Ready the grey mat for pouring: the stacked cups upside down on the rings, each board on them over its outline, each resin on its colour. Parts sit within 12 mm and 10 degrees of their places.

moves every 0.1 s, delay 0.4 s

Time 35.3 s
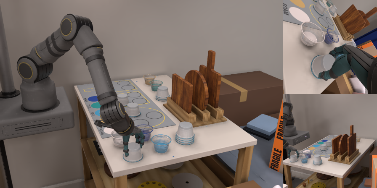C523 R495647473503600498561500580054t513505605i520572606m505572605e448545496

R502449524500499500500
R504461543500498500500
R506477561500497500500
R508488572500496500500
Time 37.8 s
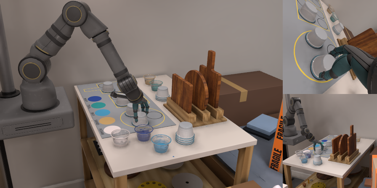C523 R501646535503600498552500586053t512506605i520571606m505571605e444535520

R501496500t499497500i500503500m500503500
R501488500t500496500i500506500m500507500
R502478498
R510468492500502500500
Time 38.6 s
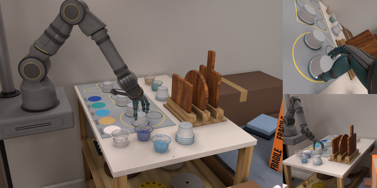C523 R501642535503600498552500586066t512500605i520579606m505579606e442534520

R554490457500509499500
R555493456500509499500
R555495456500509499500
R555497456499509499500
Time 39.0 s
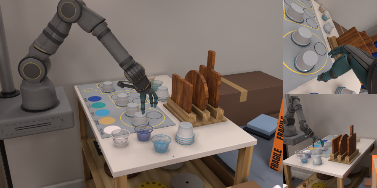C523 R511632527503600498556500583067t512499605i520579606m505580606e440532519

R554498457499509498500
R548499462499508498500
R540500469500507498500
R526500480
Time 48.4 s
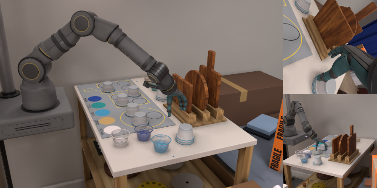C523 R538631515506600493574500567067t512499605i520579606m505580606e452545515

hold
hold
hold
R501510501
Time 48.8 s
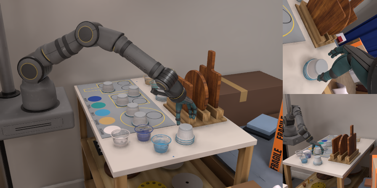C523 R544632502507599492575500566067t512499605i520579606m505580606e457552509

R501520501
R501529501
R501530501
R500523500
hold
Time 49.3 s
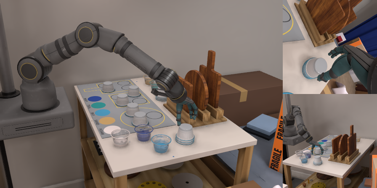C523 R545632501507599492575500566067t512499605i520579606m505580606e457552509

R500506500
hold
hold
hold
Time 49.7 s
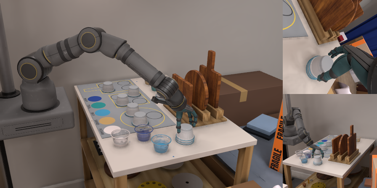C523 R545641502507599492575500566067t512499605i520579606m505580606e459557508

Rt500501500i500499500m500498500
Rt500507500i500494500m500492500
Rt500511500i500490500m500488500
Rt500510500i500490500
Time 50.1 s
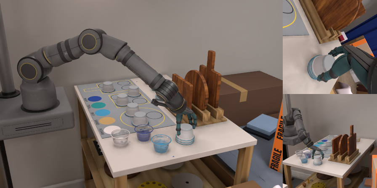C523 R545642502507599492575500566067t512499605i520579606m505580606e459557508

Rt500502500i500501500m500499500
Rt500506500i500501500m500499499
R500497500t501507500
R500486500t501508500i500497500m500496499
R500472501
R498457506t500506500i499496500m500494500e489476513
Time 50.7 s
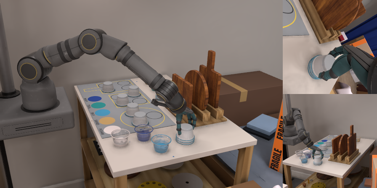C523 R545642502507599492575500566054t512505605i520572606m505571606e459557508

R494449514t500507500
R486456531
R479469548
R472483560
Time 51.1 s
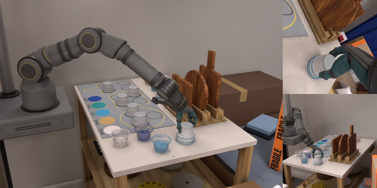C523 R545639502507599492575500566053t513507605i520573606m505573605e459556508

R469490567
R468494569
R467496569
R467497570
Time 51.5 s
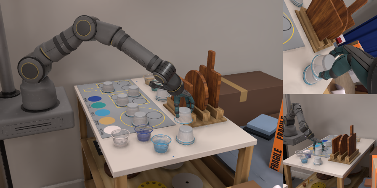C523 R542626509508599492575499566053t513507605i520573606m505572606e453546514

R467498569
R467499569
R466500569
R466501569t499507499
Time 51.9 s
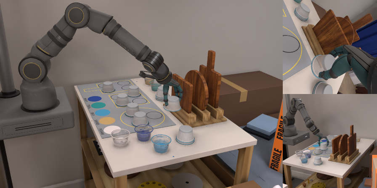C523 R532623530508599492575499566053t513507605i520573606m505572606e445536522

R466501569
R466502568
R465503568
R465505568
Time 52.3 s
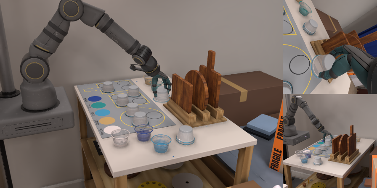C523 R522623551507599492575500566053t513507605i520573606m505572606e437531528

R466508567
R470519559
R476531548
R484545531
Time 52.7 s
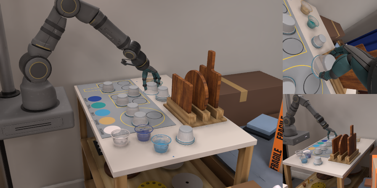C523 R511624572507599492575500566053t512506604i520572606m505572606e431529536

R491553516
R496547506
R499536502
R500521501
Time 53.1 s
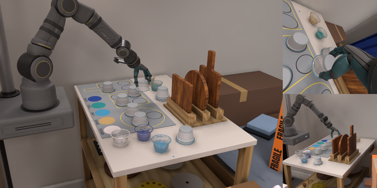C523 R501629591507599492575500566053t512506604i520572606m505572606e427532547

hold
R500504499
hold
hold
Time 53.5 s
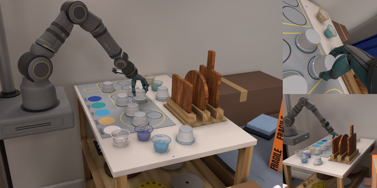C523 R499643595507599492575500566053t512506604i520572606m505572606e436538548

hold
Rt500506500i500498500m500497499
R500499499t500502500i500499500m500499500
R500498499t500499500i500501500m500501500
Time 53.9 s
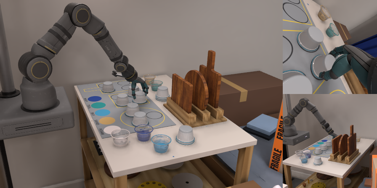C523 R499646595507599492575500566053t512506604i520572606m505572606e438540547

Rt500498500i500501500m500501500
R500497500t500498500i500502500m500502500
R501496500t500498500i500503500m500503500
R501487499t500494500i500506500m500506500
R502478496m500506500
R508470486
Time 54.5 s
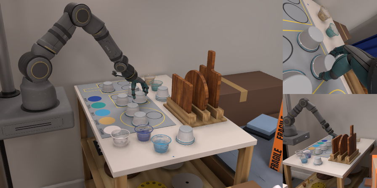C523 R499646595507599492575500566055t512505604i520573606m505573606e438539547

R515468473500499500500
R524475458500499501500t501500500
R530484446500498501500e515492459
R534492439501498501500e521498454
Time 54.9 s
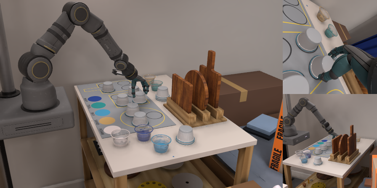C523 R499644595507599492575500566063t512501604i520578606m505577606e436538547

R535496436501498501500e521501453
R535497435501498501500e520504456
R534498435501497501500e517506460
R534498434
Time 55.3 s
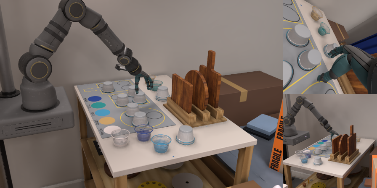C523 R504635587507599492574500567068t512499604i520579606m505580606e436534540

R533499434501498500500
R532499434501498500500
R531499433501498501500
R531499432501497501500
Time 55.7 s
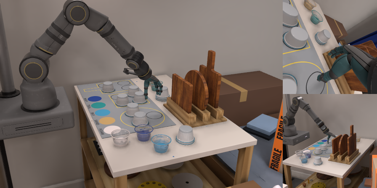C523 R516634566506600493573500569068t513499604i520579606m505580606e442534526

R530500432
R529501432501498501500
R529501432501498500500
R528501432500498500500
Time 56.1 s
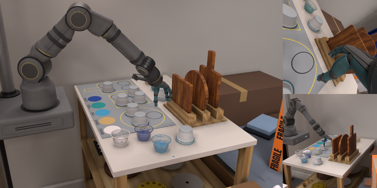C523 R526633546506600494571500571068t513499604i520579606m505580606e447538516

R527501434500498500500
R523501441500498501500
R518501451
R512500467
